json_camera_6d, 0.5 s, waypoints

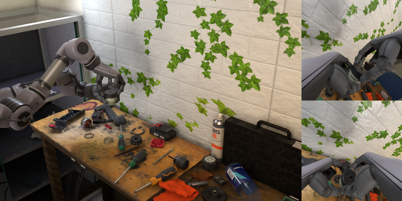R -159 -34 1287, 4 91 42, 93 -19 32, 44, tips 19 17 124, 23 76 126, 5 76 125, -12 43 55, -28 40 50. L -158 -2 1306, 57 56 -60, -82 32 -48, 32, tips 18 -21 124, 23 -72 125, 5 -65 125, -12 -43 56, -28 -40 51. Base. Camera 1462, -3 -90 -43
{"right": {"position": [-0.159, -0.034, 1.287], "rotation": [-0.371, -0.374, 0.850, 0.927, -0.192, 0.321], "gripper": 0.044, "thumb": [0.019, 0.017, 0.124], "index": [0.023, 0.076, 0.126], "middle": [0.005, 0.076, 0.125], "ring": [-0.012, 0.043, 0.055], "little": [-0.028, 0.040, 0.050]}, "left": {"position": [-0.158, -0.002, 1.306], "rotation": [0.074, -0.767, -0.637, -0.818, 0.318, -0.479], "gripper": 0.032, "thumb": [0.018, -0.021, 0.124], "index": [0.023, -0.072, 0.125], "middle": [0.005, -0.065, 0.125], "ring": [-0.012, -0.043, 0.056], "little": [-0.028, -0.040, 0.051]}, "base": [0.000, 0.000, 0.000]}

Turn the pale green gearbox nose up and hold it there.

{"right": {"position": [-0.159, -0.033, 1.287], "rotation": [-0.259, -0.390, 0.884, 0.965, -0.145, 0.219], "gripper": 0.029, "thumb": [0.021, 0.061, 0.108], "index": [0.021, 0.053, 0.120], "middle": [0.005, 0.052, 0.117], "ring": [-0.012, 0.043, 0.055], "little": [-0.028, 0.040, 0.050]}, "left": {"position": [-0.158, 0.000, 1.308], "rotation": [0.083, -0.769, -0.634, -0.817, 0.311, -0.485], "gripper": 0.018, "thumb": [0.022, -0.062, 0.108], "index": [0.022, -0.051, 0.119], "middle": [0.005, -0.045, 0.116], "ring": [-0.012, -0.043, 0.056], "little": [-0.028, -0.041, 0.051]}, "base": [0.000, 0.000, 0.000]}
